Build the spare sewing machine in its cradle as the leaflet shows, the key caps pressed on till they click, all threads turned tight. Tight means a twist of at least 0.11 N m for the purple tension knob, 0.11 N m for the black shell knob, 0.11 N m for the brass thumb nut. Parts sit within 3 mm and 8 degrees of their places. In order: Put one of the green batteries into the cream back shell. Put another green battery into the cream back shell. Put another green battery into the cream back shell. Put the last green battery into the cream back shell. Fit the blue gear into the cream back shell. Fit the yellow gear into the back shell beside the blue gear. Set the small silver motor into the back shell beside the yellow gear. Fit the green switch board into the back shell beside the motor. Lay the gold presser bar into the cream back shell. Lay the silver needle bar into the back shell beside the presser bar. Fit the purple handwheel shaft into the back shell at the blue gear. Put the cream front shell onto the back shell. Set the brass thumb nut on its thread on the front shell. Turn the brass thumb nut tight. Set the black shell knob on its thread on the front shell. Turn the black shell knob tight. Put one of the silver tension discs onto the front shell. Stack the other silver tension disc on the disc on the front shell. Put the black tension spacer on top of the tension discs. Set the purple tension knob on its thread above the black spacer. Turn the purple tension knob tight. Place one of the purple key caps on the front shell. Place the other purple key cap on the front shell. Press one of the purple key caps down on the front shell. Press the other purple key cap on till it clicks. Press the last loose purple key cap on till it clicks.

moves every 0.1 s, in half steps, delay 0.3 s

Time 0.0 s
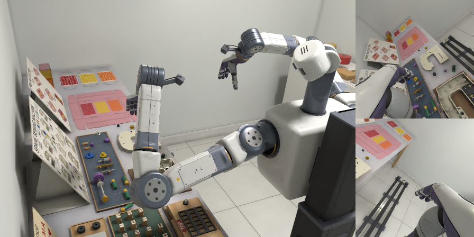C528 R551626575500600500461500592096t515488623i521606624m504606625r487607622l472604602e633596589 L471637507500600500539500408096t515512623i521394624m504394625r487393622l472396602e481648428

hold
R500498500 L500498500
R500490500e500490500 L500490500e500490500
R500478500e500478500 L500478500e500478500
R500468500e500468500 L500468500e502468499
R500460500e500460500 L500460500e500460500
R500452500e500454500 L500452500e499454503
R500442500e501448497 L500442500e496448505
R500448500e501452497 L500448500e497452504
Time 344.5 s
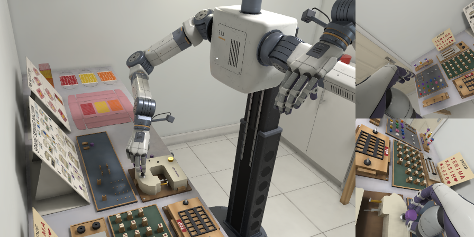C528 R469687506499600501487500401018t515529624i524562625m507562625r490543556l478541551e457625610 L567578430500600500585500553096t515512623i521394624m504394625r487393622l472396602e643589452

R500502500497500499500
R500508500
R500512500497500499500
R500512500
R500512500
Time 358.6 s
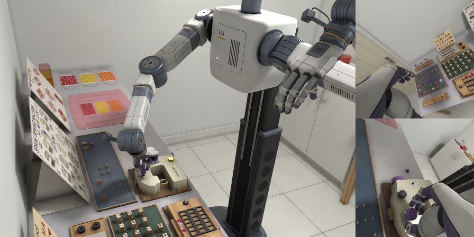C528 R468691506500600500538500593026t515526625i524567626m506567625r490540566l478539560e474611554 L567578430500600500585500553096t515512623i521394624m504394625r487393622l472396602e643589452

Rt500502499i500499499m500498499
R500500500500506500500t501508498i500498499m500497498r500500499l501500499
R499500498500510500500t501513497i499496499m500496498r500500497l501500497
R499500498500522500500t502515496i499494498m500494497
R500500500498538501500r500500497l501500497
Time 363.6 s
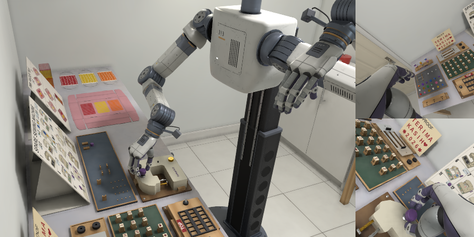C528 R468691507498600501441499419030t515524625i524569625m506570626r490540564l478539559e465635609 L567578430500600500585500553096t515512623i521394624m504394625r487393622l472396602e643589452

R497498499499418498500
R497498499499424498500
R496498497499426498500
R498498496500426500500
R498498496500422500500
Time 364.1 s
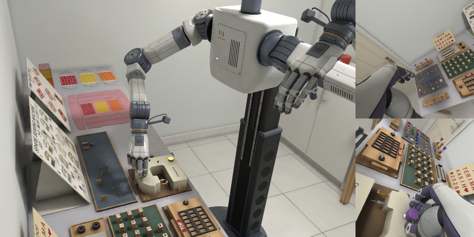C528 R469691507498600501520501402030t515524625i524569625m506569626r490540566l478539559e452617607 L566578430500600500585500553096t515512623i521394624m504394625r487393622l472396602e643589452

R501498497500408500500
R502500499501398497500
R504500498502388499500
R501500497500384500500e534486382
R502500499501380502500
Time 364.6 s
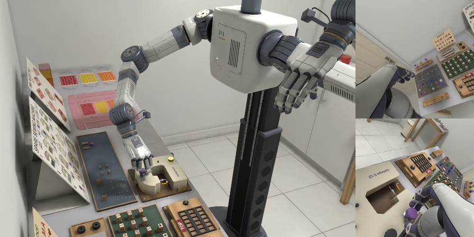C528 R468691507498600500579501438030t515524625i524569625m506569626r490540566l478539559e454617593 L566578430500600500585500553096t515512623i521394624m504394625r487393622l472396602e643589452

R500498500503380501500
R500500500503380501500
R497498499503380501500e564476402
R498500501502380504500
R498498501502386504500e541494452
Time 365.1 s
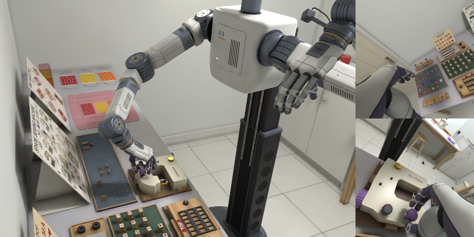C528 R469691507500600499594501533030t515524625i524569625m506569626r490540566l478539559e466613565 L566578430500600500585500553096t515512623i521394624m504394625r487393622l472396602e643589452

R498500501502426504500
R500500500501468502500
hold
R497502499
R497502499501500502500
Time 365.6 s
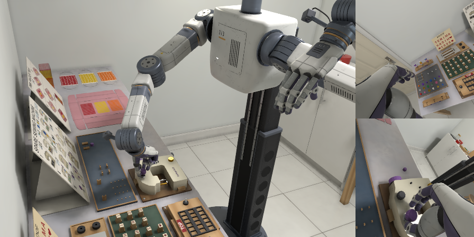C528 R469690507500600499539501592030t515524625i524569625m506569626r490540566l478539559e474612555 L567578430500600500585500553096t515512623i521394624m504394625r487393622l472396602e643589452

hold
hold
R502500499500502500500t500506500i500495500m500494500
hold
R502500499501502497500t500506500i500495500m500494500
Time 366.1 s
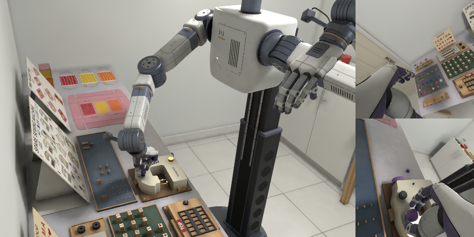C528 R468691506499600500538501592030t515524625i524569625m506569626r490540566l478539559e474612554 L567578430500600500585500553096t515512623i521394624m504394625r487393622l472396602e643589452

R500498500502502499500t499500500i500495500m500499500
R500500500500504500500i500495500m500499499
R500500500500504500500t500504499i499499500m500497499
R500500500500506500500t501510498i499498499m500494498r500500499
R499500498500510500500t501512497i499497498m500494498r500500497l501500497
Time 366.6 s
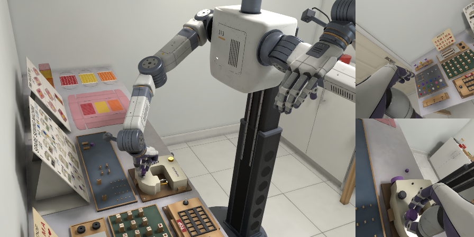C528 R468691507500600501540500592021t515527625i524563626m507564626r490540566l478539559e475612554 L566578430500600500585500553096t515512623i521394624m504394625r487393622l472396602e643589452

R501500497500522500500
R500500500500538500500i499496499m499494498r500500497
R500500500500570500500m499493498r500500497l501500498
R500500500498600501500r500500497l501500498
R500500500498616501500e442522584
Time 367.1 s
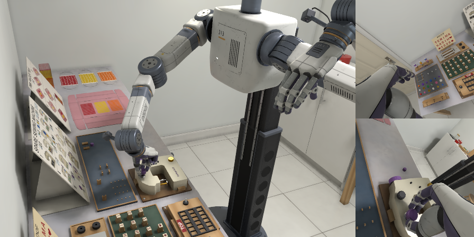C528 R469691506500600500550500586019t515530624i524563625m507564626r490540563l479539557e474612555 L566578430500600500585500553096t515512623i521394624m504394625r487393622l472396602e643589452

R498500501500620500500t501511497r500500497l500500498
R498500501499620498500t501512497i500494498m500492497l500500498
R498500501497620499500t501513496r500501497e453528628
R498500501498622501500t501514496l500501498
R498500501500620500500m499491496
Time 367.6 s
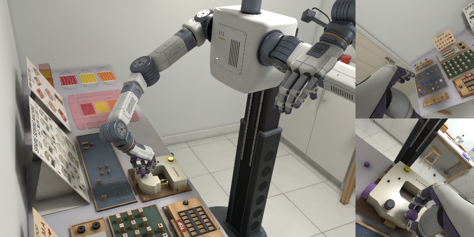C528 R469691506499600501599500516019t515530624i523563625m506564626r490540559l479539554e462619575 L566578430500600500585500553096t515512623i521394624m504394625r487393622l472396602e643589452

R498500501498612501500i498494498r499501499
R498500501498602501500l500501499
R498500501498594501500
R498500501498590501500t500513496m500491497r500501499l500501500e506516555
R500500500498586501500
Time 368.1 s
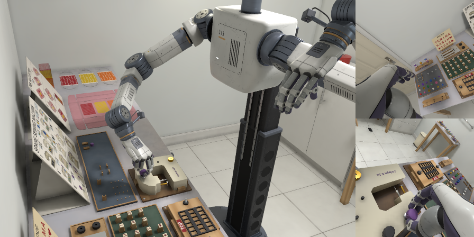C528 R469691506500600501567501426018t516530624i524563625m506564626r490541557l479540551e456623602 L567578430500600500585500553096t515512623i521394624m504394625r487393622l472396602e643589452

R500500500498590501500
R500500500500592500500
R499500498501600502500
R499498498501608502500
R497498499499618503500
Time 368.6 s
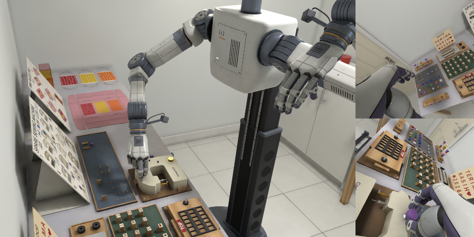C528 R469691507500600500496500400018t515530624i523563625m506564626r490542556l478542551e462632612 L567578430500600500585500553096t515512623i521394624m504394625r487393622l472396602e643589452

R497498499499622503500e582564437
R497498499501620502500
R499498498501620502500t500513497i500495499m500493497r500501499
R499498498501620502500t500514496m500493497e578522397
R500500500501620502500t501515496e561500392
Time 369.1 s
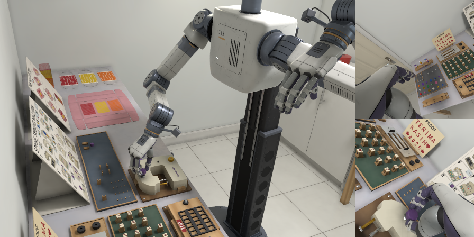C528 R469691506501600500416500446018t515529624i523563625m506563626r490542556l478542551e481648601 L567578430500600500585500553096t515512623i521394624m504394625r487393622l472396602e643589452

R500500500501606502500i499496499e529480404
R500498500503564501500m499492497
R500498500503526501500
R501498502500504500500
hold
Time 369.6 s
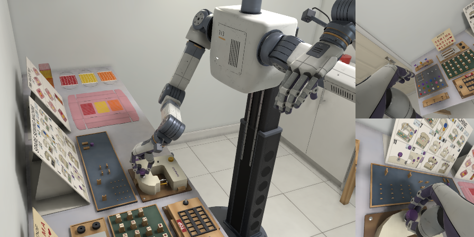C528 R469691506500600500408500539018t514529624i524562625m507563626r490543556l478542551e494649579 L567578430500600500585500553096t515512623i521394624m504394625r487393622l472396602e643589452

hold
R500498500500498500500t501513496m500493497e489496501
R500498500500496500500t501506499i500498500m500497499e483494502
R500498500500494500500t500499500i500501500m500501500e480492506
R500498500500488500500t500497500i500502500m500502500e480494510
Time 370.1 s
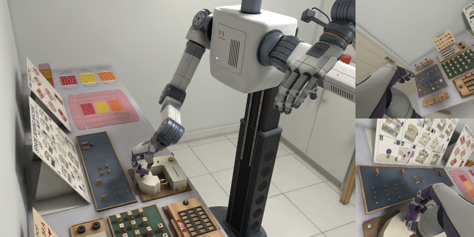C528 R469691506500600500410500543018t515529624i524562625m506563626r490543556l478542551e493648578 L566578430500600500585500553096t515512623i521394624m504394625r487393622l472396602e643589452

R500500500500472500500t500496500i500504500m500504500
R500500500500450500500t500495500i500506500m500506500r500499502l500499502
R498500501500420500500t500497500i500504500m500504500r500498506l501497503e447494568
R498500501500398500500t500499500r500499505l501498505
R499500503501386497500m500500499r500499503l500499503
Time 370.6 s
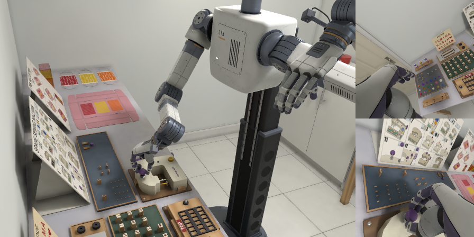C528 R469691506499600500405499530026t515526625i524566626m506567626r490543556l478542551e488647583 L567578430500600500585500553096t515512623i521394624m504394625r487393622l472396602e643589452

R501500502501382497500r500500502l500500502
R500500500499380498500r500500502l500500502
R502500499499380498500r500500502
R502500499499380498500r500500502l501500502e426424549
R500498500499382498500r500500502
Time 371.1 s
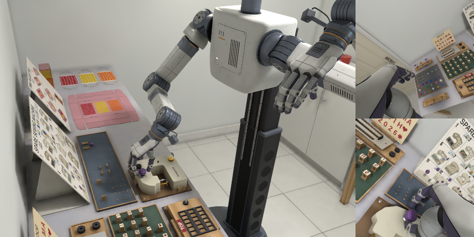C528 R468691506500600501417501444030t515524625i524569626m506570625r490541562l478539556e471641604 L566578430500600500585500553096t515512623i521394624m504394625r487393622l472396602e643589452

R498498501497396499500r500500502l500500502
R497498499496414497500
R497498499499422498500r500499501l500500501
R495498498499424498500
R496498497499424498500
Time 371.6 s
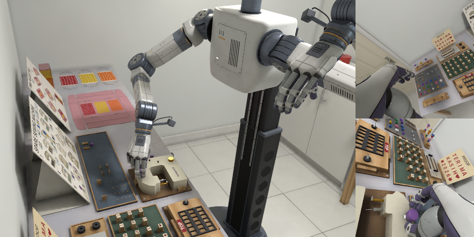C528 R469691507499600501499501400030t515524625i524569626m506570625r490541565l479539559e455622609 L566578430500600500585500553096t515512623i521394624m504394625r487393622l472396602e643589452

R498500496499424498500
R501498497500412500500
R502498499500400500500
R502498499499390498500
R501500497501384497500
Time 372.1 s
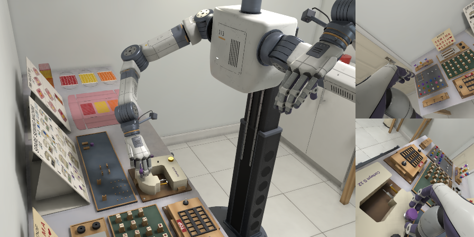C528 R468691507499600501561501421030t515524625i524569626m506570625r490540566l479539560e453617599 L566578430500600500585500553096t515512623i521394624m504394625r487393622l472396602e643589452

R501500497502382499500e540478376
R501500497501382502500
R498498501501380502500
R500500500501378502500
R498500501501380502500
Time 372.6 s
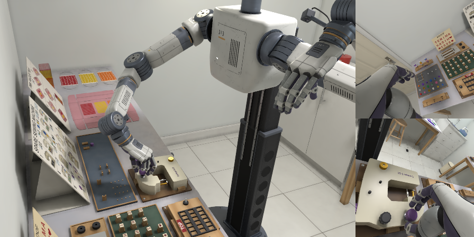C528 R469691506500600500600500504030t515524625i524569626m506570625r490540566l479539560e461615572 L566578430500600500585500553096t515512623i521394624m504394625r487393622l472396602e643589452

R498500501501380502500
R498500501502410504500
R498500501502452504500
hold
hold
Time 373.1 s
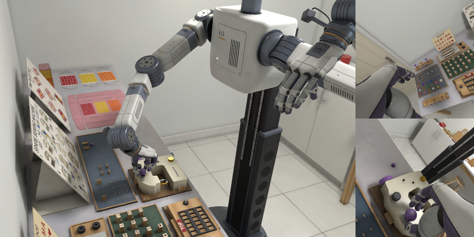C528 R469690506501600499550500587030t515524625i524569626m506570625r490540566l479539560e474611554 L567578430500600500585500553096t515512623i521394624m504394625r487393622l472396602e643589452

hold
Rt500506500i500494500m500495500
R502502499500502500500
R500502500500504500500t500506500i500494500m500495500
Rt500505500i500494500m500495500
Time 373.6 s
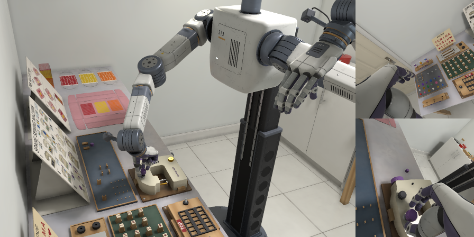C528 R468691506500600500539500592030t515524625i524569626m506570625r490540566l479539560e474611554 L566578430500600500585500553096t515512623i521394624m504394625r487393622l472396602e643589452

R500500500500504500500t500500499i499499499m500495500
Rt500504499i499497499m500499500
R500500500500506500500t501509498i499495499m500498499r500500499l500500499
R499500498500510500500t502514497i499493499m500496498r500500497l501500497
R500500500500522500500i499493498
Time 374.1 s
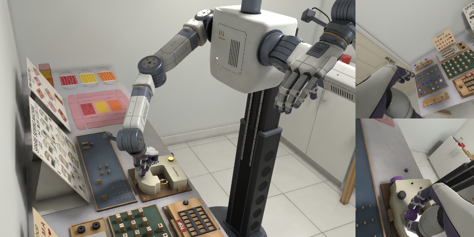C528 R469691507500600500541500591020t515528625i524563626m506563626r490540566l479539560e474611554 L567578430500600500585500553096t515512623i521394624m504394625r487393622l472396602e643589452

R500500500500538500500t502513497i499492498m500494498r500500497l501501497
R500500500500568500500r500500497l501500497
R500500500500596500500l500500498
R500502500500612500500r500500497l500500498
R500502500498614501500e440522598
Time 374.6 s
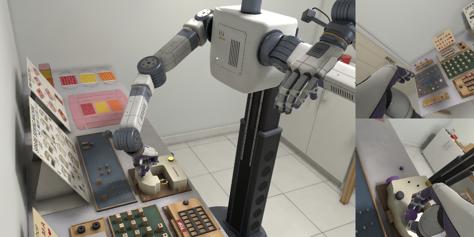C528 R469691506500600500559500581018t515530625i525562626m507563625r490540562l479539556e473613556 L567578430500600500585500553096t515512623i521394624m504394625r487393622l472396602e643589452

R500500500498614501500t502515496r500501497l500501498
R500500500497614499500i498492497m499494497l500501498
R500500500499614498500e464524622
R500500500500614500500r499501499l500501499
R500500500500610500500
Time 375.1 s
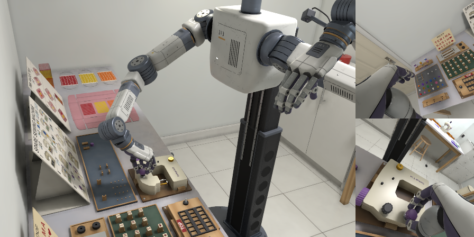C528 R469691506499600501600501499017t515530625i525562626m507563625r491541558l479540553e460619580 L566578430500600500585500553096t515512623i521394624m504394625r487393622l472396602e643589452

R500500500497604499500
R500500500498594501500r500501499l500501499
R500500500498588501500
R500500500499584498500e509518543
R500500500499586498500
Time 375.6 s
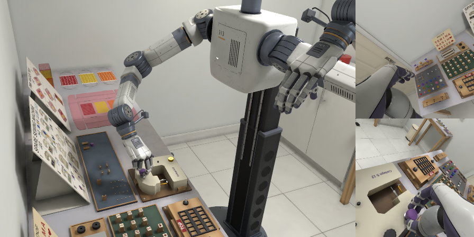C528 R468691507499600501558501419017t515530625i525562626m506563625r490542557l478541551e455622604 L567578430500600500585500553096t515512623i521394624m504394625r487393622l472396602e643589452

R502500499500586500500
R502500499498592501500
R499500498498602501500
R499500498501612502500
R499500498501616502500
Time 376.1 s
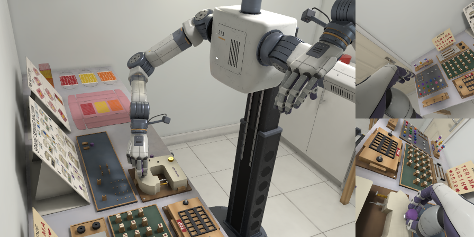C528 R469691507500600501489501401017t514530625i525562626m506563625r490542556l478542551e462631612 L566578430500600500585500553096t515512623i521394624m504394625r487393622l472396602e643589452

R499500498501616502500e579560430
R497500499501618502500
R497500499503618501500
R499500498503618501500e575518396
R500500500503600501500
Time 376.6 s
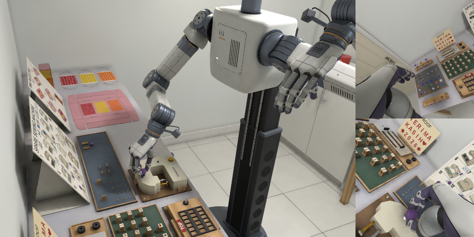C528 R469691506500600499413500451017t515530625i524562626m506563625r490542556l478542551e481648600 L567578430500600500585500553096t515512623i521394624m504394625r487393622l472396602e643589452

R500500500503558501500
R500500500503522501500
hold
hold
Rt503511497i499494499m500497499r500501500
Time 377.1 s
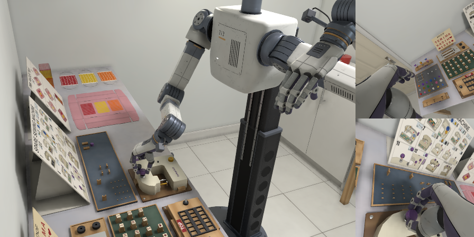C528 R469691506500600499403500524017t514530625i524562626m506562625r490542556l478542551e493650584 L567578430500600500585500553096t515512623i521394624m504394625r487393622l472396602e643589452

R500500500502498499500t501505499i499498500m500499500
R498500501500494500500t500499500i500501500m500501500r500499500
R498500501500488500500t500497500i500502500m500502500r500499500
R500500500500470500500t500496500i500504500m500505500
R500500500500450500500t500495499i500507499m500507500r500499504l500499503
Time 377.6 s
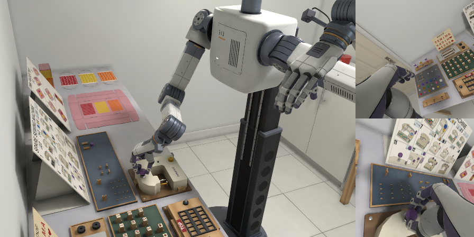C528 R469691506500600500403500524019t514529625i524562626m506563625r490543556l478542551e493650584 L567578430500600500585500553096t515512623i521394624m504394625r487393622l472396602e643589452

R501500502502424499500m500504500r500499503e449492567
R500500500502402499500t501499500i499503500r500499507l501498506
R500500500499390498500l500499503e424468589
R501502502499386498500t501501500l500500503
R501500502499386498500r500500502l500500502
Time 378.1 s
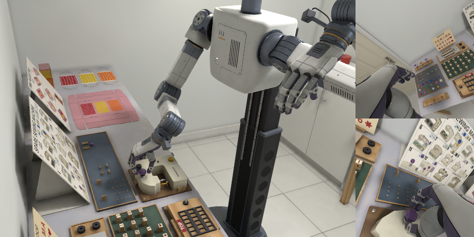C528 R468691506499600501402499482031t514523624i524569625m506570625r490541559l478541553e483649596 L567578430500600500585500553096t515512623i521394624m504394625r487393622l472396602e643589452

R501500502499388498500r500500502e422432554
R500498500499390498500
R500498500499394498500l501500501
R499498498499404498500r500500501
R497498499499412498500
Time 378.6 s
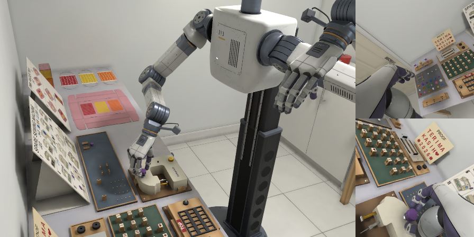C528 R469691507499600501459501409030t515524624i523570626m506569625r490540565l478540558e464635611 L567578430500600500585500553096t515512623i521394624m504394625r487393622l472396602e643589452

R496500500499418498500l500499501
R496500497501418497500
R498498496501418497500
R501498497499410498500
R502498499499400498500
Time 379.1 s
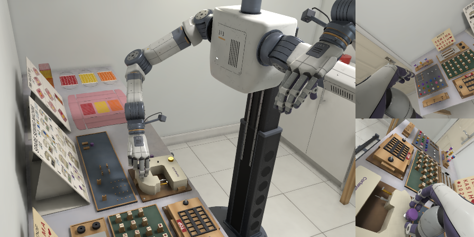C528 R468691507499600501536501407030t515524624i523570626m506569625r490540566l479539559e454620605 L566578430500600500585500553096t515512623i521394624m504394625r487393622l472396602e643589452

R502500499499390498500
R502500499500386500500
R501500497500386500500
R502498499502386499500
R500498500503386501500e552468383
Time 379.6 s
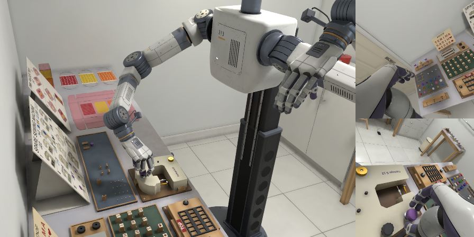C528 R468691507500600500593500464030t515524624i523570626m506569625r490540566l479539560e458619585 L566578430500600500585500553096t515512623i521394624m504394625r487393622l472396602e643589452

R500500500501386502500
R498500501501386502500
R500500500501384502500
R498500501501400502500
R498500501502442504500
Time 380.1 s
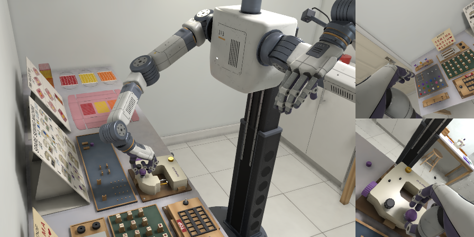C528 R469691506501600499582500557030t515524624i523570626m506569625r490540566l479539560e470613559 L566578430500600500585500553096t515512623i521394624m504394625r487393622l472396602e643589452

hold
R497500499501496502500
hold
hold
R500502500500502500500t500504500i500495500m501497500
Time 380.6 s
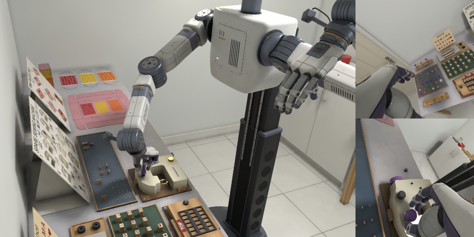C528 R469691506500600500540500592030t515524624i523570626m506569625r490540566l479539560e475612554 L567578430500600500585500553096t515512623i521394624m504394625r487393622l472396602e643589452

Rt500505500i500493500m501495500
R500502500500504500500t500505500i500493499m500495500
Rt500505500i500493499m500495500
R499500498500504500500t500499500i500498500m500495500
Rt500504499i500497499m500499499
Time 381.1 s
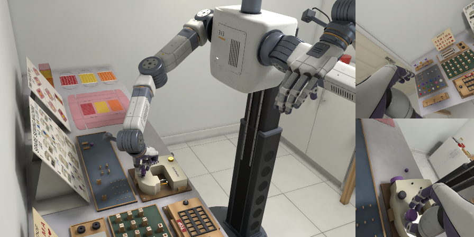C528 R468691506500600500541500591022t515528624i523564626m507566625r490540566l479539560e475612554 L567578430500600500585500553096t515512623i521394624m504394625r487393622l472396602e643589452

R499500498500506500500t501509497i499495498m500497498r500500497l500501498e498494501
R499500498500510500500t501513496i499493497m499495497l501500497e496494502
R500500500500522500500t501510497i499494498r500500497l501501497e494498505
R500500500500538500500r500500497l501501498
R500500500498570501500r500500497l500500498
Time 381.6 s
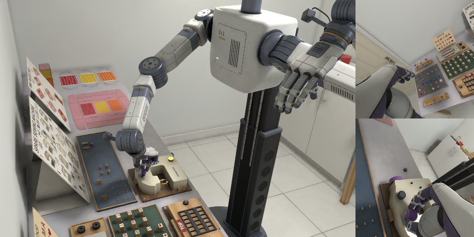C528 R468691506500600500544500590019t515530624i524563625m507564625r490540565l479539558e475612554 L567578430500600500585500553096t515512623i521394624m504394625r487393622l472396602e643589452

R500500500498600501500r500500497l500500498
R500500500500616500500e444520583
R500500500499620498500t502511497i498493498r500500497l500501498
R498498501499620498500l500501498
R498498501500620500500r500501498l500501498e450524627
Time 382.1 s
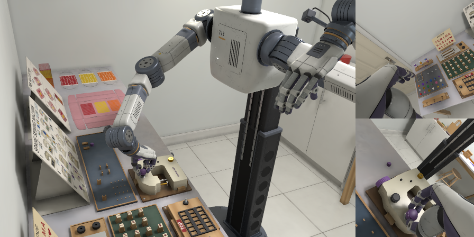C528 R469691506499600500585501552018t515530624i524563625m506563624r490540560l479540555e467615564 L567578430500600500585500553096t515512623i521394624m504394625r487393622l472396602e643589452

R500500500500620500500r499501498l500501498
R500500500498620501500e468512622
R498500501498610501500
R498500501498600501500i499492498r500502499
R498500501498592501500e495504565
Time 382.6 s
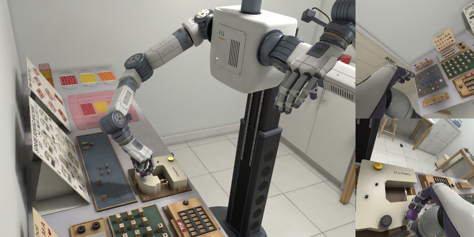C528 R469691506500600501589501454018t515530624i523563625m506563624r490541557l478542552e456620593 L567578430500600500585500553096t515512623i521394624m504394625r487393622l472396602e643589452

R500500500498586501500
R500500500498582501500t500510498
R500500500500584500500
R500500500500588500500
R499500498500596500500
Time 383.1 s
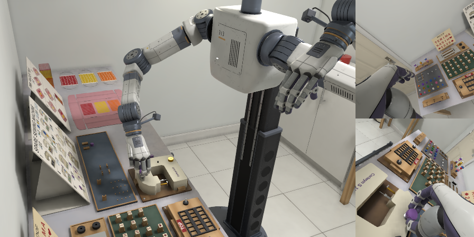C528 R469691506499600501527501404018t516530624i524563626m506563624r490543556l478542551e455622608 L567578430500600500585500553096t515512623i521394624m504394625r487393622l472396602e643589452

R497500499498606501500
R497500499499616503500
R497500499501620502500
R497500499501622502500e581558420
R497500499501622502500
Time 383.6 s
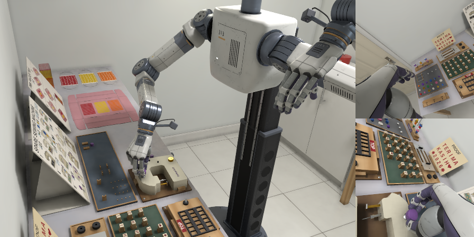C528 R469691506501600500448500414018t514530624i524562625m506563624r490543556l478542551e469639609 L567578430500600500585500553096t515512623i521394624m504394625r487393622l472396602e643589452

R497500499501622502500t502512496m501497499
R500500500503620501500e573510393
R500500500503614501500e541484396
R500498500503578501500
Re501486466
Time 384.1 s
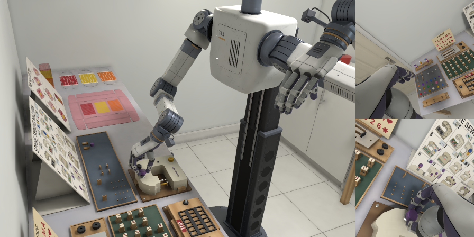C528 R468691506501600499400501502018t514529624i524561625m506563624r490543556l478542551e489650587 L567578430500600500585500553096t515512623i521394624m504394625r487393622l472396602e643589452

hold
R500498500501500502500
hold
hold
Rt502507499i499496499m500498500
